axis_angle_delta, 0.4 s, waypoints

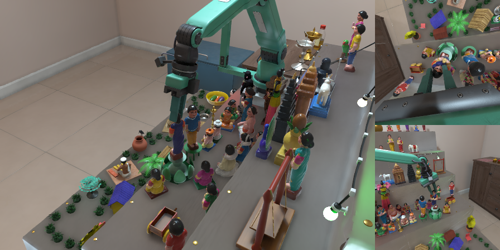R 608 -79 218, 25 -3 -97, -96 -10 -25, 24. Camera 1227 327 701, -70 -42 -57, -52 86 1

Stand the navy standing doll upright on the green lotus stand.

position: 0.0 0.0 -0.4; rotation: -0.14 -0.13 -0.98 0.2; gripper: 1.9
